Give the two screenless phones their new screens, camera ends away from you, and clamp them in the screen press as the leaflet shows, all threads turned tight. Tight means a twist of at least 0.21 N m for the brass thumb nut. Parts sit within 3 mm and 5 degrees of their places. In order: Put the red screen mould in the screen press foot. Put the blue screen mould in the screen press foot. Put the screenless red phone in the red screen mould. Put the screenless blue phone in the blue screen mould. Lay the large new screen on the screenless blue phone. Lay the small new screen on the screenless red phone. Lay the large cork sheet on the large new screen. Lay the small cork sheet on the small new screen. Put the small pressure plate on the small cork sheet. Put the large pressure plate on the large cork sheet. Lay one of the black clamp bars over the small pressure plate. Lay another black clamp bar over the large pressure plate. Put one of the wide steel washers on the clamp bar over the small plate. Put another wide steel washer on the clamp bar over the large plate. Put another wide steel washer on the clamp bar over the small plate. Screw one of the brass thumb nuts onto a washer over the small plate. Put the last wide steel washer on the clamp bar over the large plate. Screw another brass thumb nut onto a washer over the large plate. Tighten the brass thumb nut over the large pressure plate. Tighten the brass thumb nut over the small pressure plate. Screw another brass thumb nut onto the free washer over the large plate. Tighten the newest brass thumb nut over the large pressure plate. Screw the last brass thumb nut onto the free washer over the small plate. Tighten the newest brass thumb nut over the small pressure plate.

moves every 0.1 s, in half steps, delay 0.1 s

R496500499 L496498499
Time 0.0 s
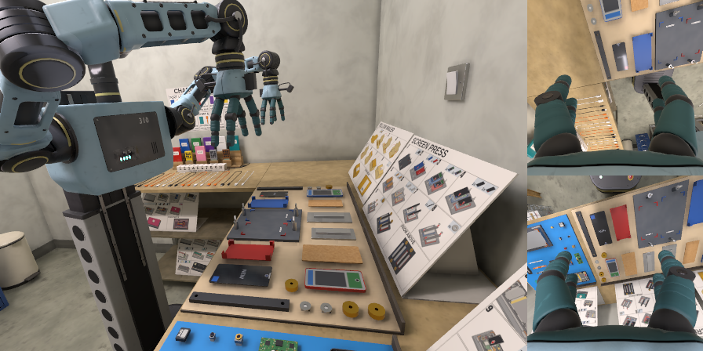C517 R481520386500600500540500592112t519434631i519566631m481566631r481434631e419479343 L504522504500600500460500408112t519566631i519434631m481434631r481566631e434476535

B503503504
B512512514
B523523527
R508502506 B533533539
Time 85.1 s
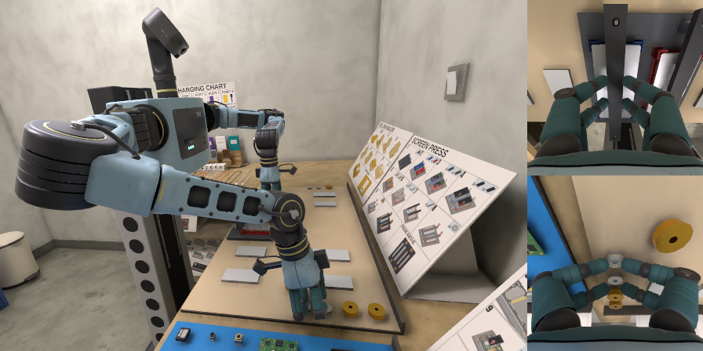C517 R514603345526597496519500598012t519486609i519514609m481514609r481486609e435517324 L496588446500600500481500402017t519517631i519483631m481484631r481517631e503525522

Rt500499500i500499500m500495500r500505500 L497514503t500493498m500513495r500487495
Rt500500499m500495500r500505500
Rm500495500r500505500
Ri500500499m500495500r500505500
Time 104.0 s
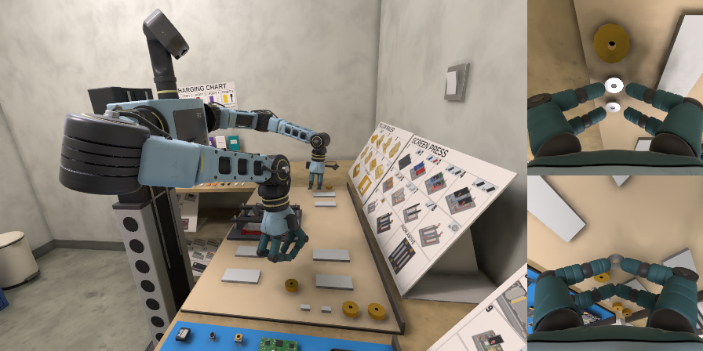C517 R500594374509599490573500568010t519488609i519514609m481506607r481494607e445515327 L545603509486599502481500402022t519519609i519481609m481481609r481519609e490526547

R432484613501462501500
R432484613501462501500
R433484614501460501500e568496546
R432486613500460500500
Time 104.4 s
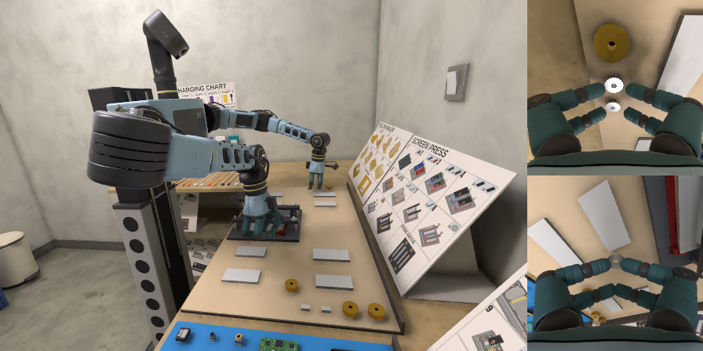C517 R488590396511599493553500585010t519488609i519514609m481506607r481494607e455515333 L545603509486599502481500402022t519519609i519481609m481481609r481519609e490525547

R432488613500460500500
R434492610501462499500
R440492599501466499500
R449494585501470499500
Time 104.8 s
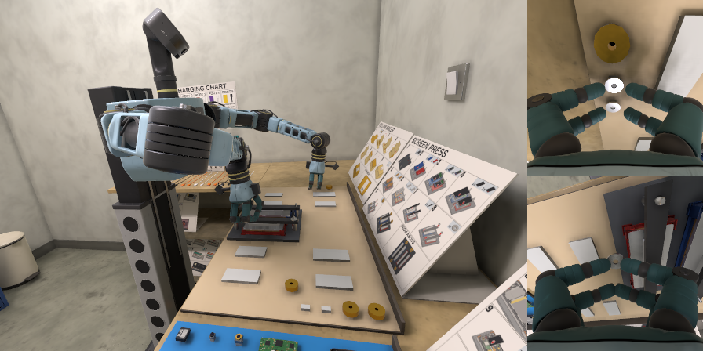C517 R477588415513599495532500595010t519488609i519514609m481506607r481494607e468516346 L545603509486599502481500402022t519519609i519481609m481481609r481519609e491525547

R461498563500478500500
R471500542500484500500
R483500523
hold
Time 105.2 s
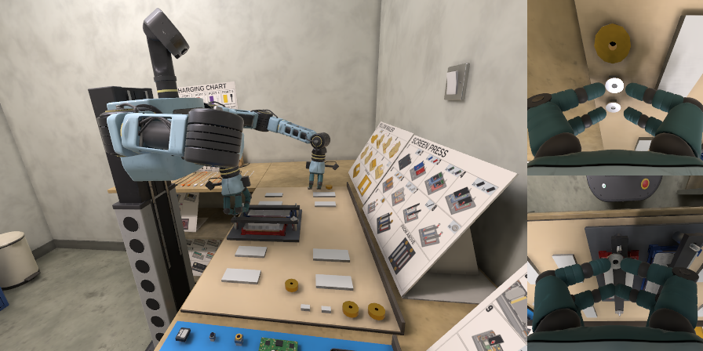C517 R471588426514599496520501598010t519488609i519514609m481506607r481494607e474517354 L545603509486599502481500402022t519519609i519481609m481481609r481519609e490525547

hold
hold
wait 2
R499502499
R499502496
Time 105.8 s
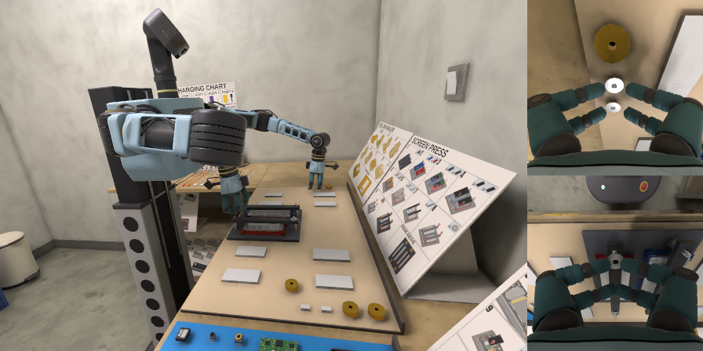C517 R470588427514599497519500598010t519488609i519514609m481506607r481494607e475517355 L545603509486599502481500402022t519519609i519481609m481481609r481519609e490525547

hold
hold
hold
hold
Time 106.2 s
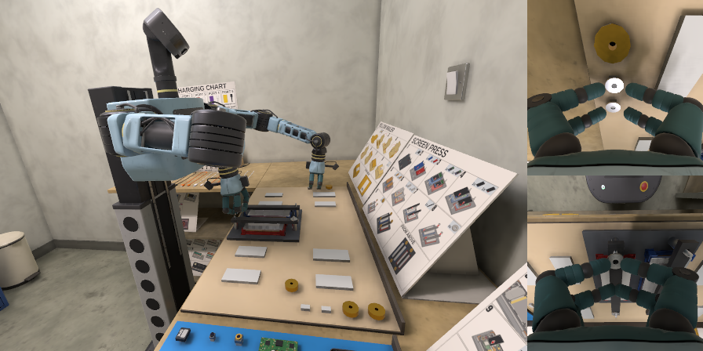C517 R470588427514599497519500598010t519488609i519514609m481506607r481494607e475517355 L545603509486599502481500402022t519519609i519481609m481481609r481519609e490525547

R497502500 Lt500495500i500505500m500505500r500495500
R496506499 L499500499
R496508499 Lt500495500m500505500r500495500
R497510497 Lt500495500i500505500m500505500r500495500
R497510497 Lt500495500i500505500m500505500r500495500
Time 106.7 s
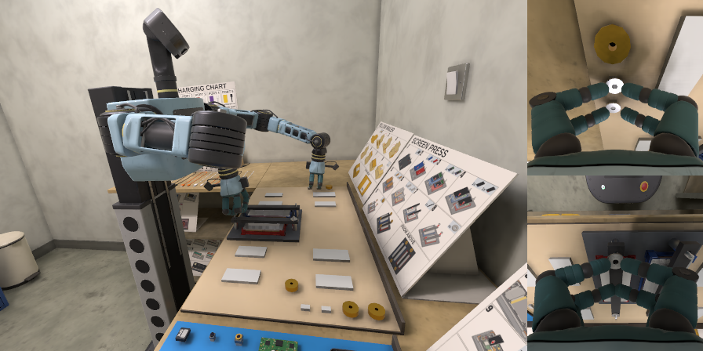C517 R470589427514599497519500598010t519488609i519514609m481506607r481494607e475518355 L545603509486599502481500402012t519514609i519486609m481486609r481514609e491525547

R497510497 Lt500501500i500500501m500505500r500495500
R497510500 Lt500501499i500500499m500505500r500495500
R497510500 L497500500m500505500r500495500
R497510500 L497498500m500505500r500495500
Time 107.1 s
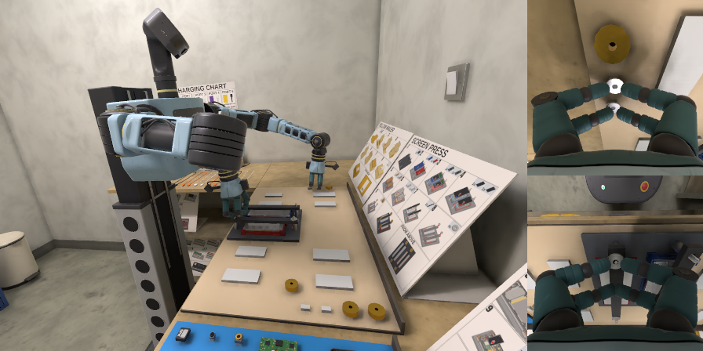C517 R470591426514599497519500598010t519488609i519514609m481506607r481494607e475519355 L545603509486599502481500402012t519514609i519486609m481492609r481508609e491525547

R497510497 L497496500t500499499i500502499m500500499r500499499
L497494500t500497499i500505498m500502498r500498498
R499506499 L499494499t500496501i500504501m500503500r500497500
L499492499t500499499i500502499m500503499r500497499
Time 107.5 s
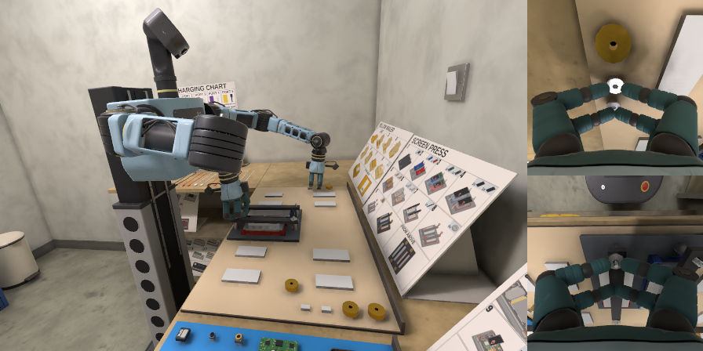C517 R470593426514599497519500598010t519488609i519514610m481506607r481494607e475520355 L545603510486599502481500402011t519514609i519486609m481493608r481507609e490525547

L497490497t500497497i500505496m500504497r500495497
L493484487t500496496i500507494m500506495r500494495
L487478476t500496497r500494495
L478474457m500506496
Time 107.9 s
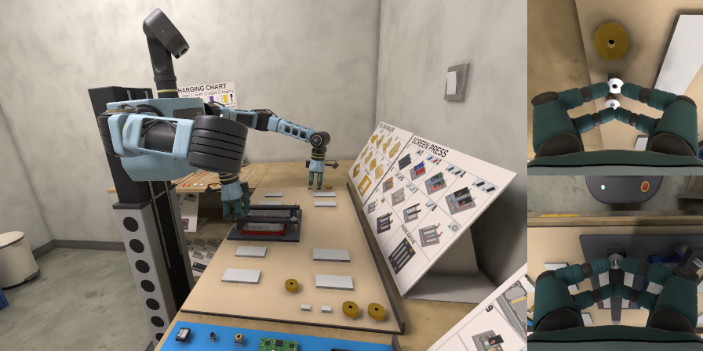C517 R470593426514599497519500598010t519488609i519514609m481506607r481494607e475520355 L544601508486599502481500402011t519513609i519486610m481494608r481506609e490524548

L468472442i500508495r500494496
L459474425
L454474411
L451474405e521490473
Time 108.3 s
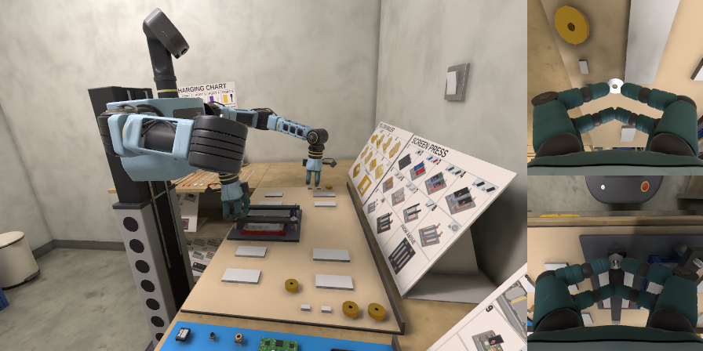C517 R470593426514599497519500598010t519488609i519514609m481506607r481494607e475520355 L539597498487599502481500402011t519513609i519486610m481494608r481506609e491524547

L450476404
L450476404
L448478402
L448478402
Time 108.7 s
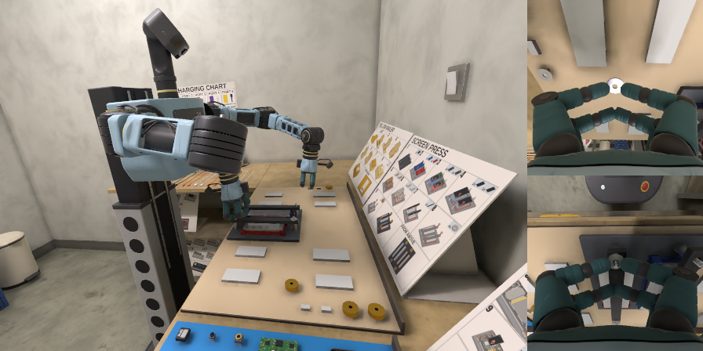C517 R470593426514599497519500598010t519488609i519514609m481506607r481494607e475520355 L531593482487599503481500402011t519514609i519486610m481494608r481506609e495522542

L450480404
L450482404
L450484404
L450486404
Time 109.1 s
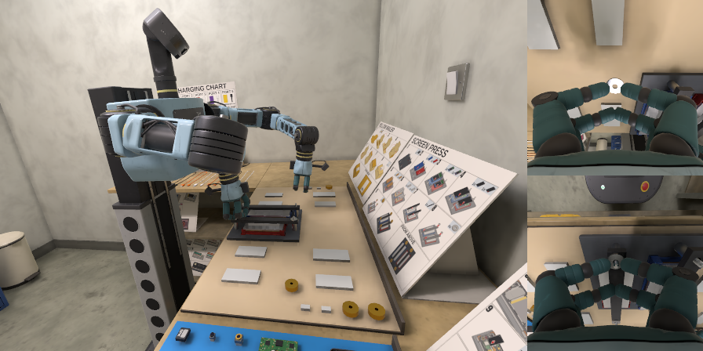C517 R470593426514599497519500598010t519488609i519514609m481506607r481494607e475520355 L521589463487599503481500402011t519514609i519486610m481494608r481506609e500523531

L450488406
L455492415
L459494428
R497500500 L471498448
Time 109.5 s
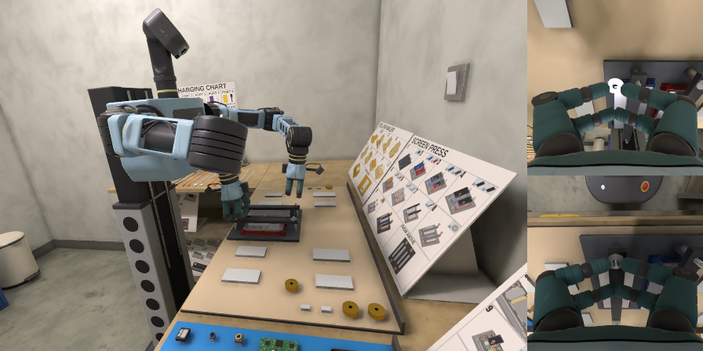C517 R470593426514599497519500598010t519488609i519514609m481506607r481494607e475520355 L515588449487599503481500402011t519514609i519486610m481494608r481506609e503524523

L478500463
L489500480
L494500491
hold
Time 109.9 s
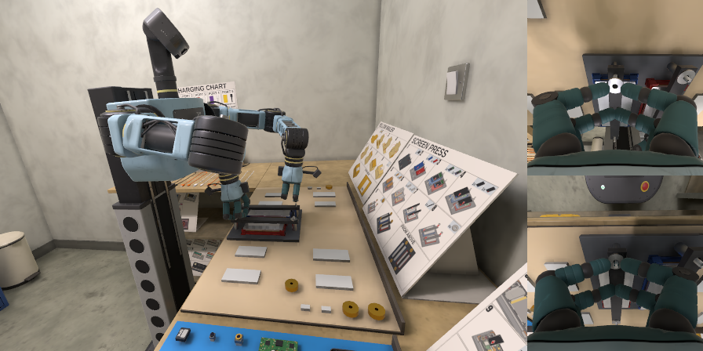C517 R470593426514599497519500598010t519488609i519514609m481506607r481494607e475520355 L511588443486599503481500402011t519514609i519486610m481494608r481506609e504524516

hold
R497498500t500503498i500493495m500497498r500503498
R497496500t500501499i500498498m500499499r500501499
R497486500t500499500i500501500m500501500r500499500e501484499 Lt500496498i500508494
R497474500t500496500i500504500m500503500r500497500
R497464500t500494500i500506500m500505500r500495500
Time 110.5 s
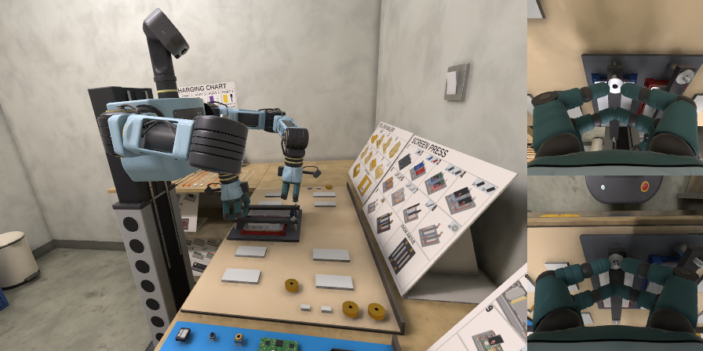C517 R470592426514599497519500598010t519488609i519514609m481506607r481493607e475520355 L511588443486599502481500402011t519514609i519486610m481494608r481506609e504524516

R500460500t500494500m500511501r500490501
R500464500i500503500r500490501
R500472500m500508501
R497484500
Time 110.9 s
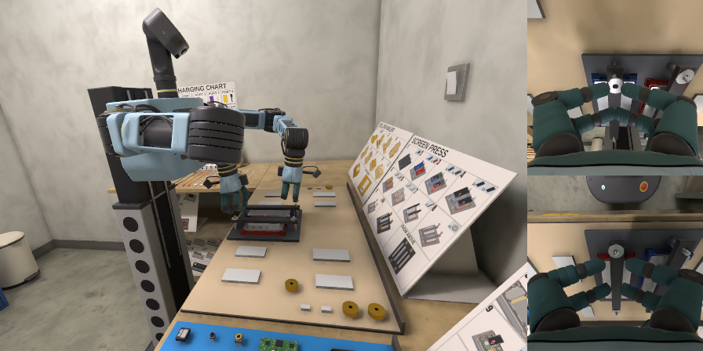C517 R470586426514599497519500598022t519481609i519519609m481515608r481485608e474516355 L511588443486599502481500402011t519514609i519487609m481494608r481506609e504524516

R497492500
hold
hold
hold
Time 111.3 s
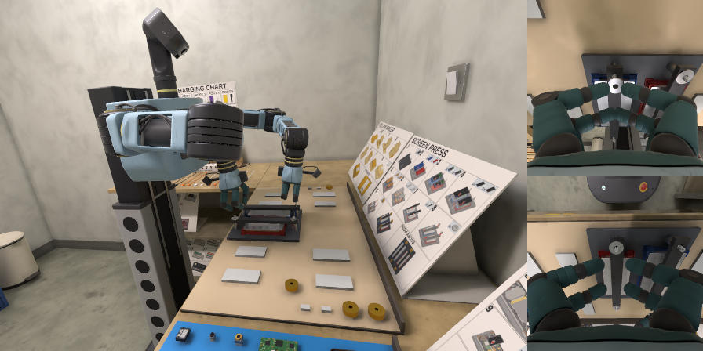C517 R470584426514599497519500598023t519481609i519519609m481519609r481481609e474515354 L511588443486599502481500402011t519514609i519487609m481494608r481506609e504524516

hold
hold
R499500501
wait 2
Rt500498503i500501502m500502503r500498503
Rt500489513i500511512m500511513r500488513
Rt500474521i500528521m500529522r500471522
Rt500463518i500540519m500540519r500460519
Rt500465509i500536511m500536511r500465511
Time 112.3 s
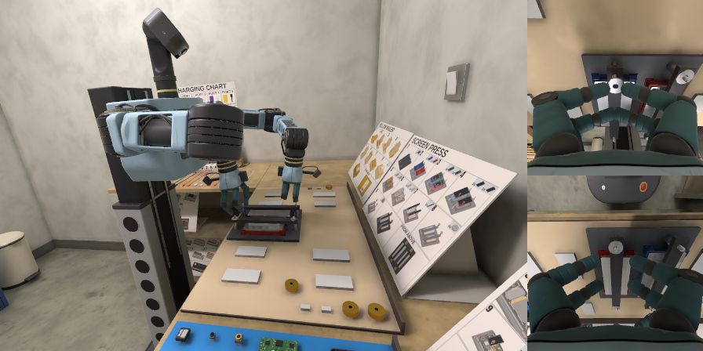C517 R470584426514599497519500598044t519469622i519529620m481529621r481471620e474515354 L511588443486599502481500402011t519514609i519487609m481494608r481506609e504524516

Ri500522503
Ri500511500m500511500r500489500
Rm500504499 Lm500505496r500495496
Rt500499500 Lm500504496r500496496
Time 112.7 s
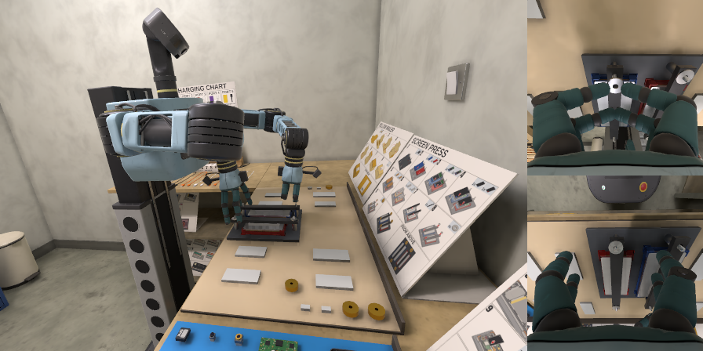C517 R470584426514599497519500598112t519435631i519565631m481565631r481435631e474515354 L511588443486599502481500402011t519514609i519487609m481494608r481506609e504524516

R501496496501496501500t500512500i500489500m500489500r500511500 Li500507495m500505496r500495496
R510490484500490503500m500488500 L499504501m500504496r500496496
R523488466499482501500t500511500m500489500r500511500 L500506500m500506496r500494496
R538490445497472503500t500511499i500491499m500490499r500510499 L500510500
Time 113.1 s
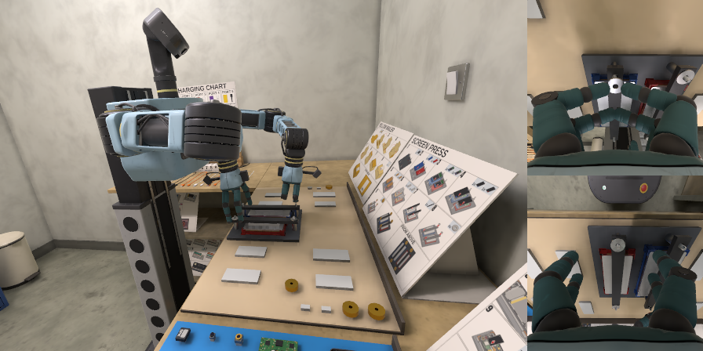C517 R471583425513599498515500599095t519445631i519556632m481556632r481444632e474514353 L511588443486599502481500402011t519514609i519487609m481494608r481506608e504524516

R551496424496460504500t500511499i500490499m500489499r500510499 L499510499
R566500407494452506500t500512500i500490500m500489500r500510500 L497510500
R571504396494446506500t500513500i500489500m500488500r500511500 L497510500
R574508393493442504500t500513500i500488500m500488500r500512500 L499510501
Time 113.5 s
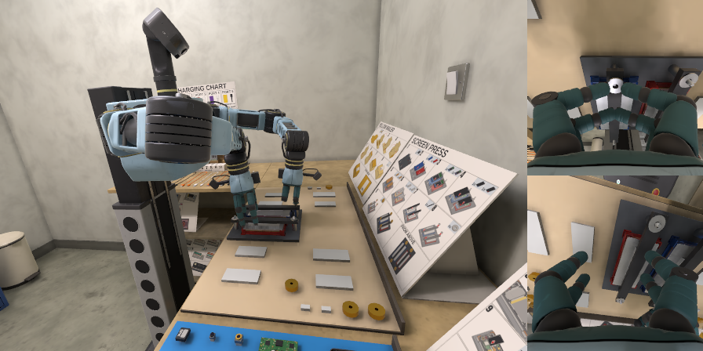C517 R482583409510599499488503599069t519460631i519545631m481543631r481456631e460511338 L511591443486599502481500402011t519514609i519487609m481494608r481506608e504525516

R576510391493442504500t500512500i500489500m500488500r500511500 L499512501
R576514391493442504500t500512500i500489500m500488500r500511500 L499514501
R578514392496442504500t500512500i500488500m500488500r500512500e455494471 L497510500
R577514390496440504500t500507500i500488500m500488500r500512500 L497506500
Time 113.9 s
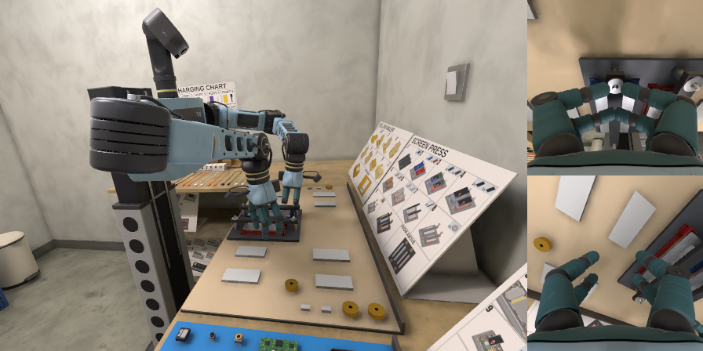C517 R493585393508600499458504591044t519473631i519534631m481531631r481467631e452511331 L512592443486599502481500402011t519514609i519487609m481494608r481506608e504526516

R577516390496440504500t500505500i500487500m500493500r500512500
R576518391496442504500i500494500m500495500r500506500
R576518391496442504500t500502500i500494500m500496500r500505500
R577516393496442504500t500503499i500495498m500494498r500505498
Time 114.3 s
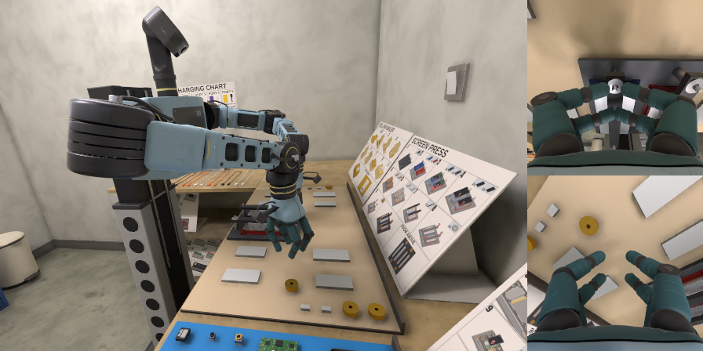C517 R508588372504600500427503568025t519480631i519521632m481521631r481479631e447511328 L511593443486599502481500402011t519514609i519486609m481494608r481506608e504526516

R577516393497440503500t500500501i500498499m500499499r500502499
R577516393497440503500t500500501i500499500m500499500r500501500
R571514399497444503500
R564514411497452503500
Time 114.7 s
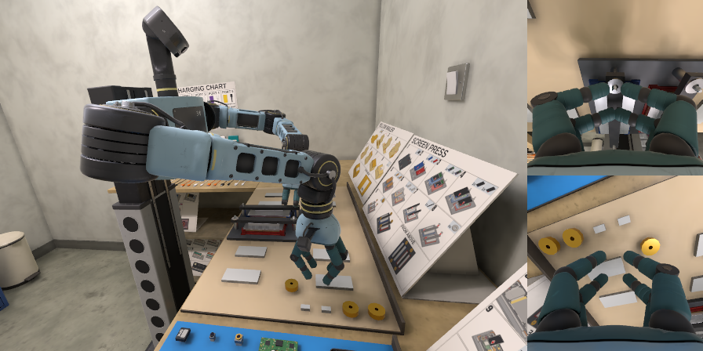C517 R520591355501600501409501542022t519481632i519519631m481519630r481481631e449512330 L511593443486599502481500402011t519514609i519486609m481494608r481506608e504526516

R550510431499462501500t500500499
R537510452499472501500
R521506470499482499500
R511502489499490499500
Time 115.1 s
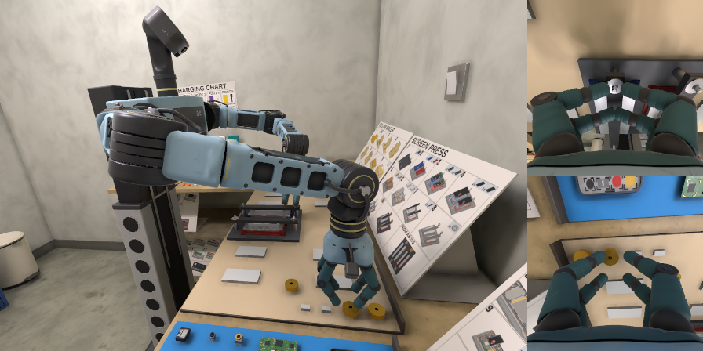C517 R528593343499600501402499521022t519481631i519519631m481519631r481481631e455515333 L512593443486599502481500402011t519514609i519486609m481494608r481506608e504526516

R503500497
hold
hold
hold
R497506503 Lt500498498i500504498m500503498r500497498
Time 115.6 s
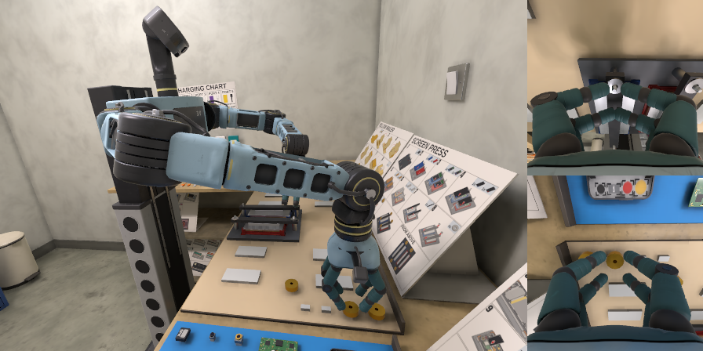C517 R530593342500600500402500519022t519481631i519519631m481519631r481481631e456516334 L512593443486599502481500402011t519514609i519486609m481494608r481506608e504526516

R497512503 L497494500t500501500i500501500m500501500r500501500
R499520501 L499486501t500502500i500498500m500498500r500502500
R499524501 L500478503t500505501i500495500m500496500r500504500
R499524501e511504509 L504474513t500506501i500492500m500488500r500511500
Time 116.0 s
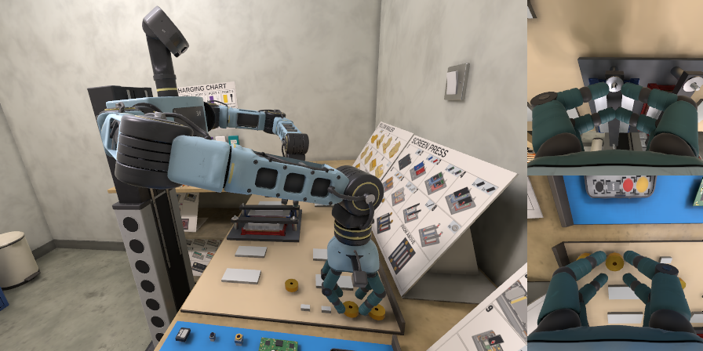C517 R530596342500600500402500519022t519481631i519519631m481519631r481481631e456517335 L511592443486599502481500402013t519515609i519485609m481493609r481508609e504526516

R497520503e510502507 L507472527t500504500i500496500r500511500
R500514503e510504507 L514478551
L522484571m500496500
L529494592
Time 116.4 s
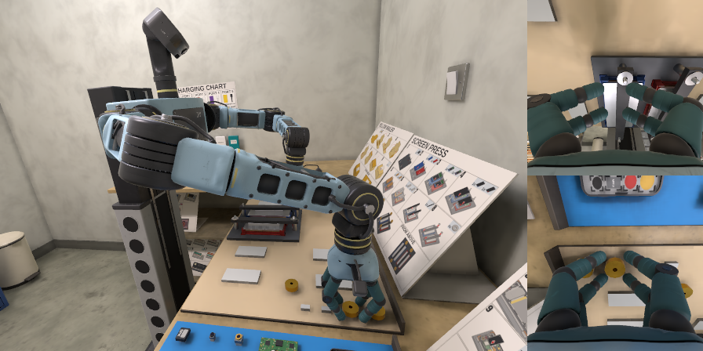C517 R530600342500600500402500519022t519481631i519519631m481519631r481481631e458518336 L514587450487599502481500402023t519519609i519480609m481482609r481518609e503524523

R497500503 L533500605
L536506613
L536510616e466488576
L536514616
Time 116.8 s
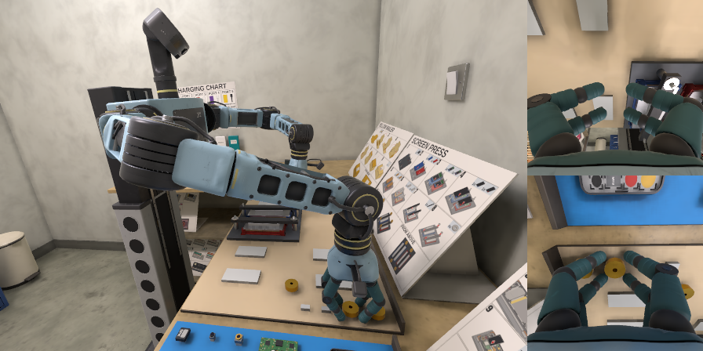C517 R530600342500600500402500519022t519481631i519519631m481519631r481481631e458518335 L519588466486599502481499402023t519519609i519480609m481481609r481519609e499523533

L538516615
L538518615
L538520615
L538520615
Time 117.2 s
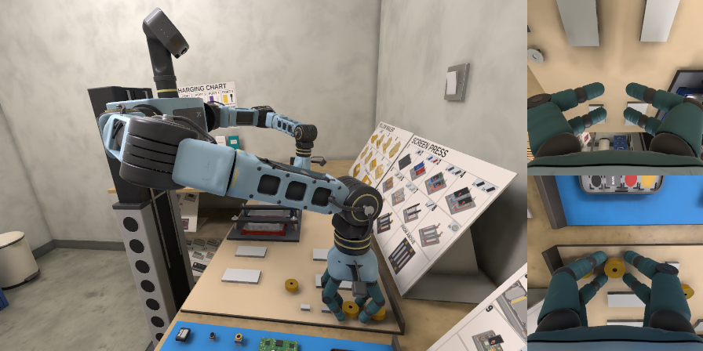C517 R530600342500600500402500519022t519481631i519519631m481519631r481481631e458518336 L527591488486599502481499402023t519519609i519480609m481481609r481519609e491521548

L536520613
L533518602
L526516586
L518514564
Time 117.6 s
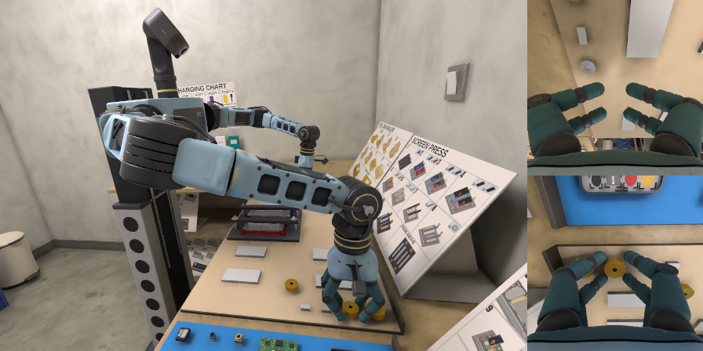C517 R530600342500600500402500519022t519481631i519519631m481519631r481481631e458518336 L532594504486599502481499402023t519519609i519480609m481481609r481519609e486521553

L513510544
L507506524
hold
hold
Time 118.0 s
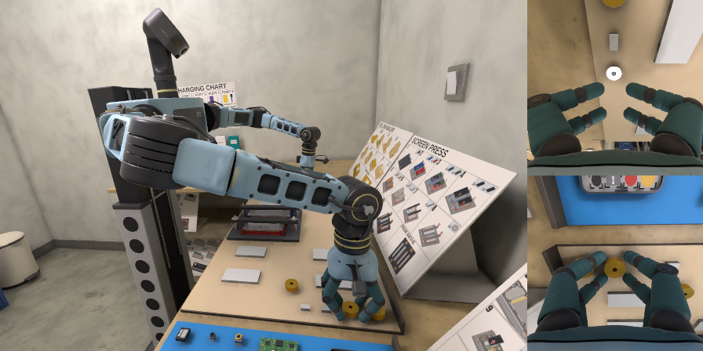C517 R530600342500600500402500519022t519481631i519519631m481519631r481481631e458518336 L535596512486599502481500402023t519519609i519480609m481481609r481519609e483522556

hold
Rt500504500i500495500m500495500r500505500 L497506500
R497500500 L500514500
Rt500504500i500495500r500505500 L500522500
Rt500504500i500495500m500495500r500505500 L500526500501500499500
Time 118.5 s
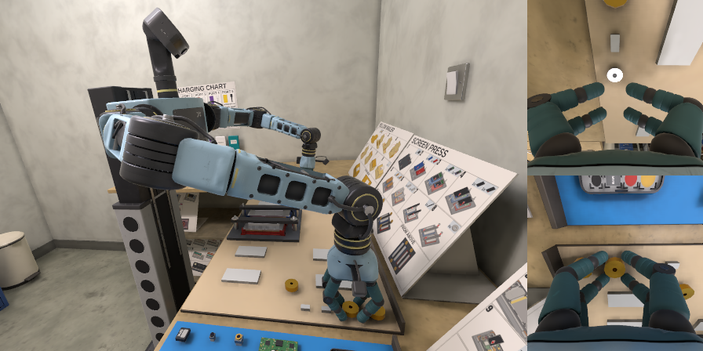C517 R530600342500600500402500519014t519484631i519515631m481515631r481485631e458518336 L535598512486599502481500402023t519519609i519480609m481481609r481519609e484522555

Rt500504500i500495500m500495500r500505500 L497526500
Rt500504500i500495500r500505500 L497522500
Rt500504500i500494500m500495500r500503500 L497514500
Rt500501500i500497499m500497499r500503499 L499508501
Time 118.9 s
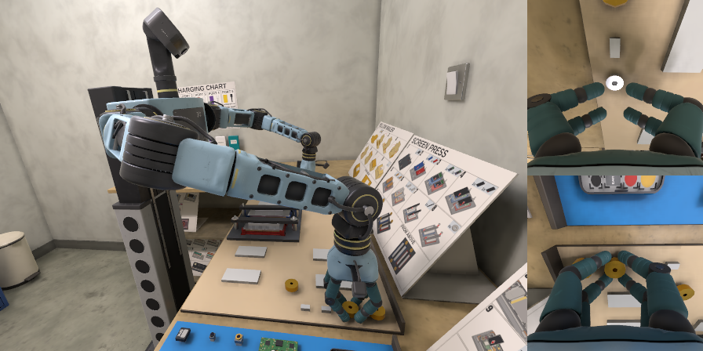C517 R530600342500600500402500519007t519488631i519511632m481511631r481489632e458518336 L535602512487599503481500402023t519519609i519480609m481481609r481519609e484523555

R499490501t500503498i500493496m500493496r500508496 L499504501
R499482501t500506497i500488494m500489495r500513494
R500472500t500507497i500488494m500489495r500513494
R497466500
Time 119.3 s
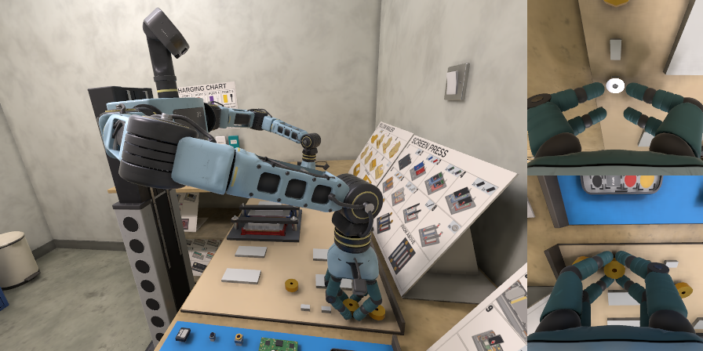C517 R530598342500600500402500519001t519490630i519508630m481508630r481491630e458517335 L535603512487599503481501402023t519519609i519480609m481481609r481519609e484524554

R497466500r500511495
R497470500
R497480500
hold
